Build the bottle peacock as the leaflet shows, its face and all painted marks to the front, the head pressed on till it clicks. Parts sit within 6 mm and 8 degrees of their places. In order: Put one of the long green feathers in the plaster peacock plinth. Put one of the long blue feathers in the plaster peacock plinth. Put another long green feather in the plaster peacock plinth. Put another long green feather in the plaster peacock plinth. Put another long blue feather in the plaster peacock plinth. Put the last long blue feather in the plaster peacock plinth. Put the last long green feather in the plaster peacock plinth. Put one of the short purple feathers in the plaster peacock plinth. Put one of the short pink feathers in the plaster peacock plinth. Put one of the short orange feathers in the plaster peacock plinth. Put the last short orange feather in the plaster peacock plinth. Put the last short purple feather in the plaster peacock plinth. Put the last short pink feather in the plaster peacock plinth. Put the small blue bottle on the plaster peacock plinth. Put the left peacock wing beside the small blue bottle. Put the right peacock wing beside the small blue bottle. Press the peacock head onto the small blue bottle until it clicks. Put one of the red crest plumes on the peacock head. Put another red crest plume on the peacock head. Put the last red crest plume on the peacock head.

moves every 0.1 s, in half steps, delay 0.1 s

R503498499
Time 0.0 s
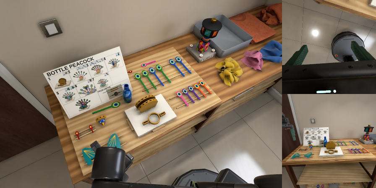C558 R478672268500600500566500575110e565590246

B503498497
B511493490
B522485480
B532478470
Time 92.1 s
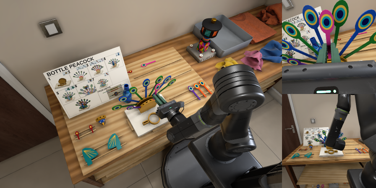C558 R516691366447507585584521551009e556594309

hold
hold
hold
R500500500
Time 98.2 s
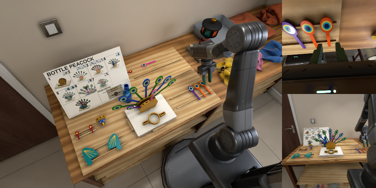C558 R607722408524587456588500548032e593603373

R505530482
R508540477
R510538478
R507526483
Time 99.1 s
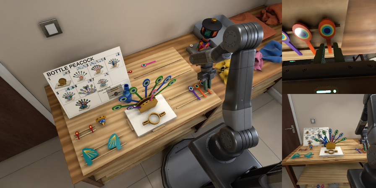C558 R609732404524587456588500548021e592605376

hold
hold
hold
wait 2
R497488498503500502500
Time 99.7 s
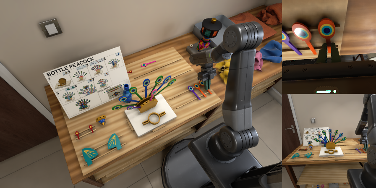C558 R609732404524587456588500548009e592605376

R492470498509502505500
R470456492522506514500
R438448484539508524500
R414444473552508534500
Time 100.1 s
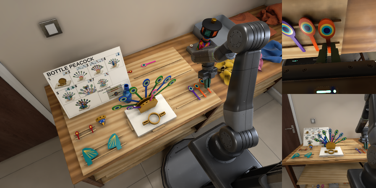C558 R606726403518591463589501546009e594599368

R402442466555508540500
R397440463556510543500
R393440461555510545500
R392440456552508547500
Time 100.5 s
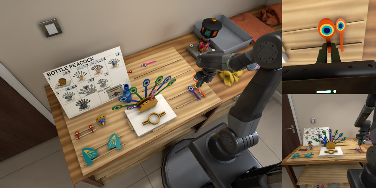C558 R586714396490599503591508541009e598584336

R388440454549508548500
R387440453543508549500
R386442450537506553500
R389450449531506552500
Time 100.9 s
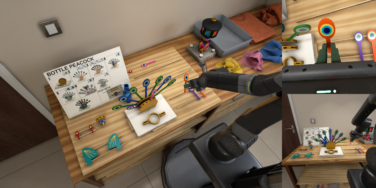C558 R561700387458582539588525541009e608580310

R389458449527508547500
R388470454520510541500
R393488458515512534500
R413510467513510521500
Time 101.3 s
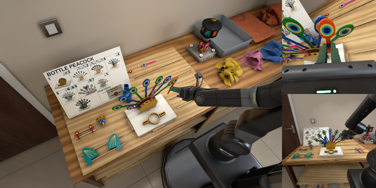C558 R538692376438553558578545543009e608580309

R440526476508506507500
R468524487503502502500
R489512496
R500504500500500500500
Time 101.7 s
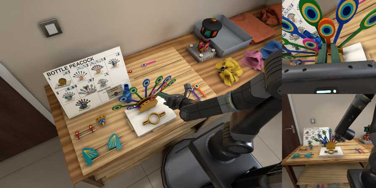C558 R524695371437543564576550541009e589582314

hold
hold
R498502499
R496506500
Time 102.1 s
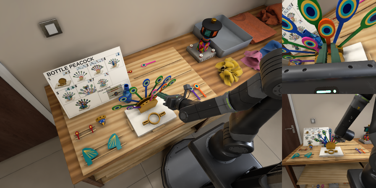C558 R524696371437543564576550541009e587582315

R492512498
R491518495
R490522494498500499500
R490522494
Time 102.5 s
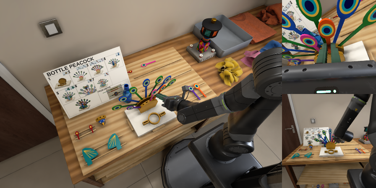C558 R522699370437543564576550541009e582584315

R491518495
R495514497
R497508498
R500502500
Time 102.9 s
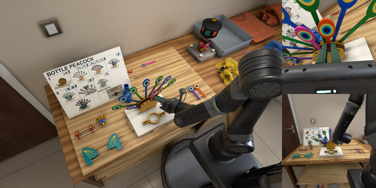C558 R520703369437544564576550541009e574586316

hold
hold
R500502500500500500514
hold
hold
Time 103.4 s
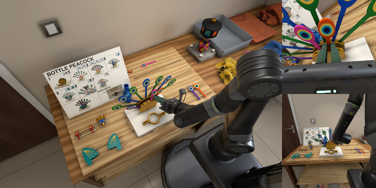C558 R520703369437544564576550541009e574586316

hold
hold
hold
R505498498
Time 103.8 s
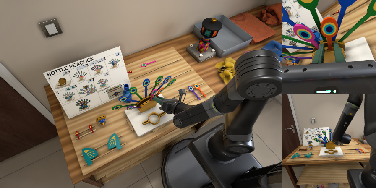C558 R519703369437544564576550541023e573586316

R518494489497498496500
R532494484492494493500
R555510492484488484500
R577528506474484472500
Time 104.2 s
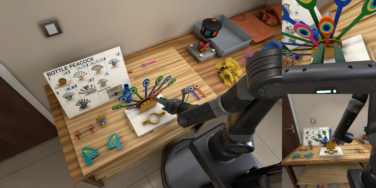C558 R524703367437549560577548542023e579584315

R589536522470488467500
R596538533468492464509
R599540544466496463500
R601538552466498463500
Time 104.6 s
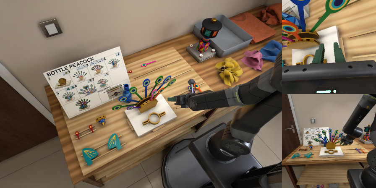C558 R542710371446573543584538539023e596581317

R599538560463498459500
R601534566462496458500
R602528568459494459500
R600524567455490457500
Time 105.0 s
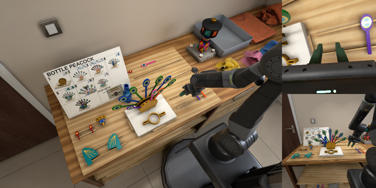C558 R566718385474595514592520533032e596582327

R596520565453486458500
R590514560452484459500
R583508549452482462500
R570504535454482467500
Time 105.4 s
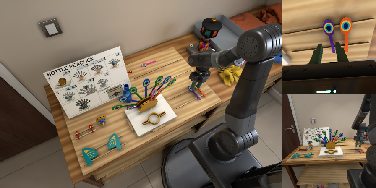C558 R588721398505597478592505539032e591590351

R547504519464486475500
R527506506476490482500
R510504499489494491500
hold
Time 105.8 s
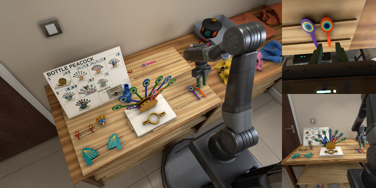C558 R597722402523587456588500547032e588600368

hold
hold
hold
R502502497500500500489
R504518489
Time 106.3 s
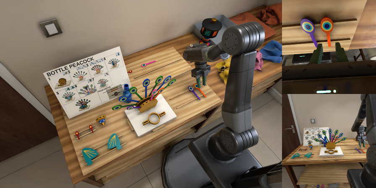C558 R597723402524587456588500548032e587601369

R509536480
R510540478
R511534481
R507518488
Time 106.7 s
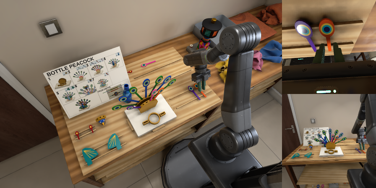C558 R599730398524586456588500548021e587603371

hold
hold
R499500497500498500479
hold
hold
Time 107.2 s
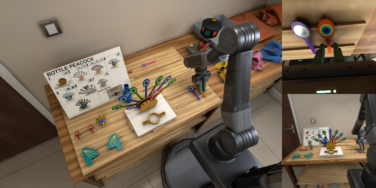C558 R599732398524587456588500548021e586604372

hold
hold
hold
R498496499501500498500
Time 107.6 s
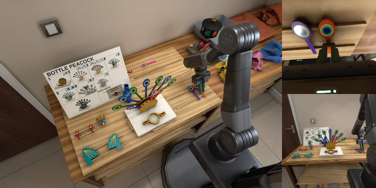C558 R599732398524586456588500548009e586604372

R496480495505500496500
R485460489507496492500
R462446474514490487500
R440438460522484480500
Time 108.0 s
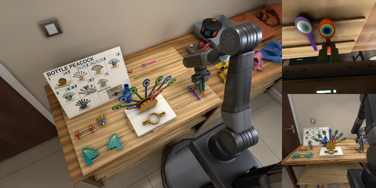C558 R598727397527587459587496549009e585601368

R427434450530478480500
R421432449535474483500
R419434448538474489500
R416436449541474496500
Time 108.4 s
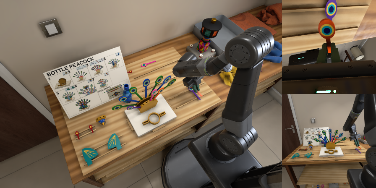C558 R582713387545588485576472559009e580590343

R414436449545472502500
R409438449546470507500
R406440452547472515500
R401444452546472521500
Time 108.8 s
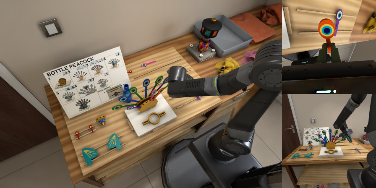C558 R565700377545587520564453561009e587583320

R396450453545474525500
R388454454543476529500
R383462455541480532500
R378474460542482535500
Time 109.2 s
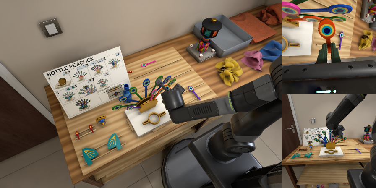C558 R539687364520577561561442553009e593581310

R374490466540484536500
R373506473536486538500
R383530485531488535500
R399550496524488527500
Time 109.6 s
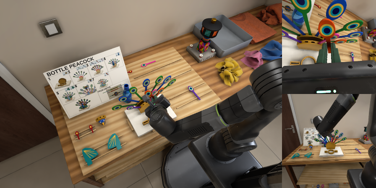C558 R512684356493557582571445544009e578585306

R437554506516492516500
R474548513508496507500
R496530511
hold
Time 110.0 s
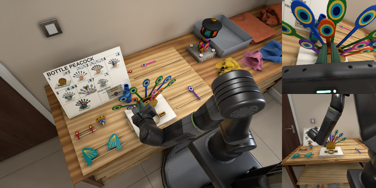C558 R497694356481544588576450541009e558593305

hold
hold
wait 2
R501500503
hold
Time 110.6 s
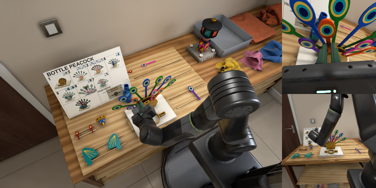C558 R497696356481544588576450541009e557594306

hold
hold
R503502502502500501500
R505508503
R509516505
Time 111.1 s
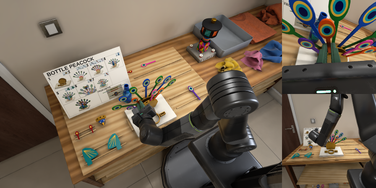C558 R497697357481543588576450541009e556594306

R513520505
R513520505
R512520507
R510516506
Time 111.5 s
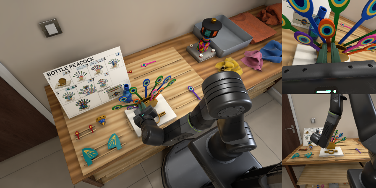C558 R499700357481543588576450541009e553596307

R509510505
R505506503
hold
hold
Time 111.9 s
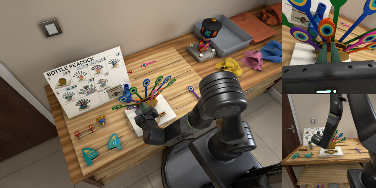C558 R500703358481543588576450541009e551597307

R502500501
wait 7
R502500501500500500514
hold
hold
hold
R502498501
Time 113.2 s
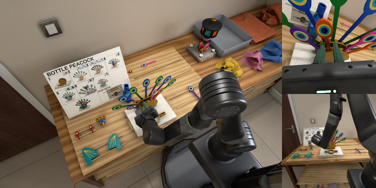C558 R500703358481543588576450541023e551597307

hold
R504496497
R512490486499502497500
R530478480499504490500
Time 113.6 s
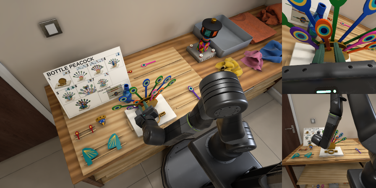C558 R501703358481543588576450541023e552597307

R561460493497508480500
R589448513492514473500
R603446528486518472500
R609448535481522473509
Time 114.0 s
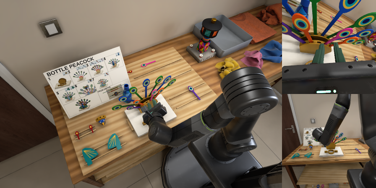C558 R516693358495549587570439538023e564590305

R612452542477528476500
R612460546471530477500
R610470553463534480500
R608480556458538481500
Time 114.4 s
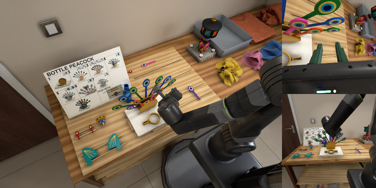C558 R540684367522564574566434537032e587582310

R605494559452540483500
R598508559449540485500
R589524559446536490500
R580540558442534493500
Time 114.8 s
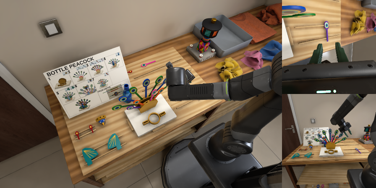C558 R562684380547581536570441541032e594581315

R573554557439530498500
R566570555439528503500
R558582548441522508500
R547590542444518514500
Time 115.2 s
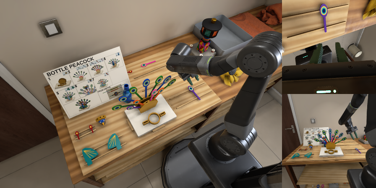C558 R577697392549586485580463548032e583586335

R538594535449514517500
R529592526455510519500
R520572513468508516500
R511546504479504513500
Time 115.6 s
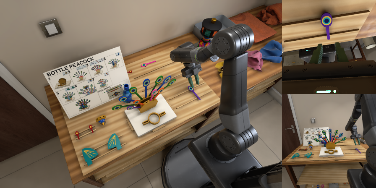C558 R584718399535579449587493548032e578601365

R505522498489502508500
hold
hold
hold
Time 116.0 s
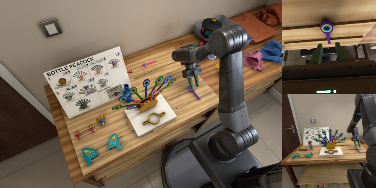C558 R585722399530576443588500547032e578607374

hold
hold
R499498497
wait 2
R502500497500500500489
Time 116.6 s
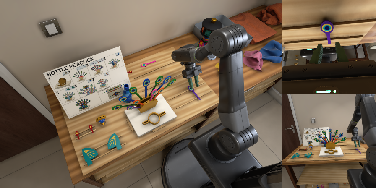C558 R585722399530576443588500547032e578607373

R503508490
R507520483
R511530476502498501500
R514532476
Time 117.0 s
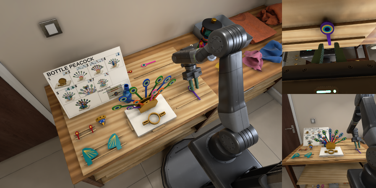C558 R586725397530576443588500547020e578608374

R513528477
R508520482
R503510490
hold
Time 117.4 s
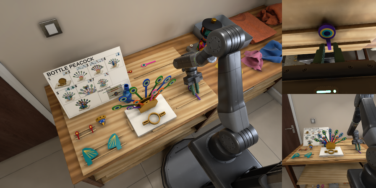C558 R588731393531577444588500548021e577609375

hold
R501498498
R501498498500500500479
hold
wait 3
